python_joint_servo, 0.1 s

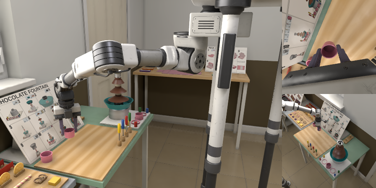R joints -55 98 115 95 83 65 13, 757 104 92, 0 0 -100, -77 -64 0, 47. Torso joints 675. Base. Camera 176 947 562, 26 -92 -29, -96 -27 0
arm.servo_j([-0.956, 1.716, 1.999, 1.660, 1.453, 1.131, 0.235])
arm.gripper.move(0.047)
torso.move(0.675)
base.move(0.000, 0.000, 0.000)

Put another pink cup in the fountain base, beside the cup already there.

arm.servo_j([-0.957, 1.717, 1.998, 1.664, 1.453, 1.131, 0.237])
arm.gripper.move(0.035)
